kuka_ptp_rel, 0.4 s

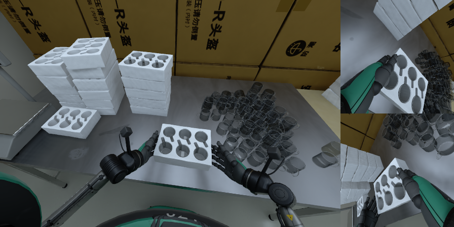R joints -35 12 4 131 -118 54 -120, 318 -91 164, 16 98 -11, 74 -19 -64, 30, tips 55 104 74, 27 143 97, 4 156 99, -18 144 98, -40 123 85. L joints -24 33 -20 133 19 -40 109, 345 49 152, 28 -92 -28, -71 -40 58, 31, tips 56 -104 74, 27 -145 94, 4 -155 100, -18 -146 96, -40 -123 85. Torso joints 350. Camera 95 10 627, 67 9 -74, 13 -99 0

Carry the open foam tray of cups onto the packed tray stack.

R: PTP_REL {A1 8.80, A2 1.00, A3 -6.44, A4 5.79, A5 -11.84, A6 3.48, A7 17.49}
R: GRIP(14.7)
R: SET_middle({middle_x 0.0, middle_y -2.0, middle_z 1.2})
R: SET_ring({ring_x 1.1, ring_y 0.2, ring_z 1.1})
L: PTP_REL {A1 4.93, A2 7.58, A3 7.93, A4 5.12, A5 11.85, A6 -6.55, A7 2.47}
L: GRIP(15.8)
L: SET_index({index_x 0.0, index_y 1.2, index_z 1.3})
L: SET_middle({middle_x 0.0, middle_y 1.3, middle_z 1.5})
L: SET_little({little_x 0.4, little_y 2.5, little_z 0.9})
